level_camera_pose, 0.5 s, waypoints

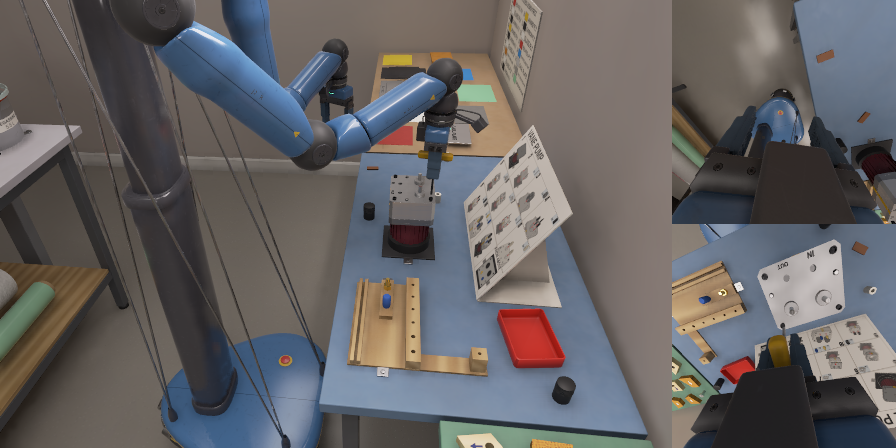R 214 571 994, -1 100 1, 26 0 97, 19. L -13 647 1442, 0 100 0, 82 0 -58, 77. Base. Camera 1650, -2 59 81, 100 3 0
R554643498499600501526500597019 L497662610500600500582500442077 B500500500

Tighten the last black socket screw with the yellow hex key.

R554644498499600501522500598000 L497662611
